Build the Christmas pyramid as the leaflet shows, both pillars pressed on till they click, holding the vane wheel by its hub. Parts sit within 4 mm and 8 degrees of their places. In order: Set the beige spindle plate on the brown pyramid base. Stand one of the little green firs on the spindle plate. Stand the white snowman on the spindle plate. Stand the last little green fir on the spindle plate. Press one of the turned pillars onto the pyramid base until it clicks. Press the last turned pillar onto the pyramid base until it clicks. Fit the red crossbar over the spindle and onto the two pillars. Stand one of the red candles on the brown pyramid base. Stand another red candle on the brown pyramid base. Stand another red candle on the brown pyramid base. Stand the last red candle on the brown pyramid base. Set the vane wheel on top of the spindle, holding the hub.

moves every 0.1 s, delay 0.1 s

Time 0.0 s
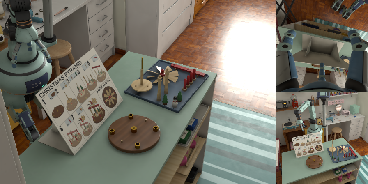C536 R382701589500600500569500573142t500418647i571541647m429541647e356626672

hold
R500497500
R500491500e500491500
R500483500e500482500
R501477499e499477500
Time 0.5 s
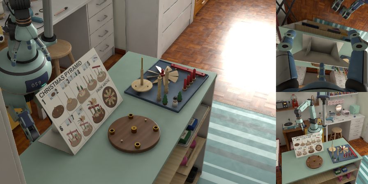C536 R382697589500600500569500573142t500418647i571541647m429541647e356625672

R501473499500500500500e499478500
R501473499e499478500
R500477500e499477500
R500481500500500500500e499476500
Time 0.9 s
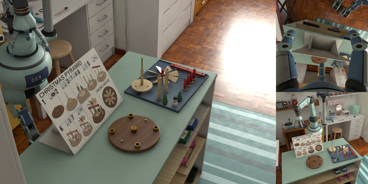C536 R382685589500600499569500573142t500418647i571541647m429541647e356612672

R500480500e499476500
R500483500e499476499
R500490500e500477498
R500498500
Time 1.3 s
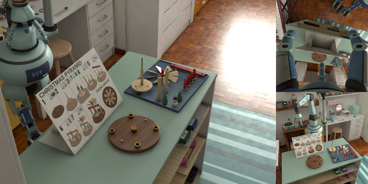C536 R382678589501600499569500573142t500418647i571541647m429541647e356604672

hold
R498501502
R498497502500500500500
hold
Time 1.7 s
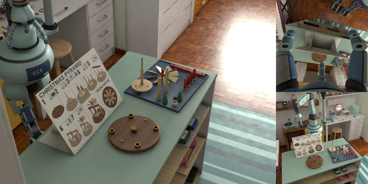C536 R382678590500600500569500573142t500418647i571541647m429541647e356601672

B502500501
B510499507
B522497518
B535495529
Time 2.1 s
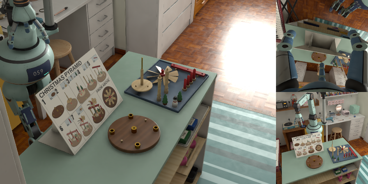C536 R385678589500600500568500574142t500418647i571541647m429541647e357602670

B547494537
B555493543
B560493547
B560493548
